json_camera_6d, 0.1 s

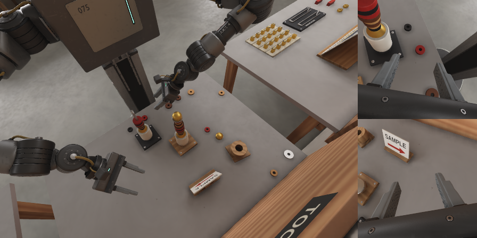R -137 206 560, 76 46 45, -23 85 -48, 59. L -100 -81 772, -62 47 63, -11 -84 53, 59. Base. Camera 756, -11 -51 -85
{"right": {"position": [-0.137, 0.206, 0.560], "rotation": [0.603, -0.266, -0.752, -0.228, 0.846, -0.482], "gripper": 0.059}, "left": {"position": [-0.100, -0.081, 0.772], "rotation": [-0.777, -0.257, -0.575, -0.111, -0.842, 0.528], "gripper": 0.059}, "base": [0.000, 0.000, 0.000]}

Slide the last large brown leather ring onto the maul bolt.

{"right": {"position": [-0.137, 0.206, 0.560], "rotation": [0.603, -0.267, -0.751, -0.226, 0.846, -0.482], "gripper": 0.059}, "left": {"position": [-0.078, -0.095, 0.821], "rotation": [-0.771, -0.417, -0.481, 0.156, -0.857, 0.492], "gripper": 0.059}, "base": [0.000, 0.000, 0.000]}
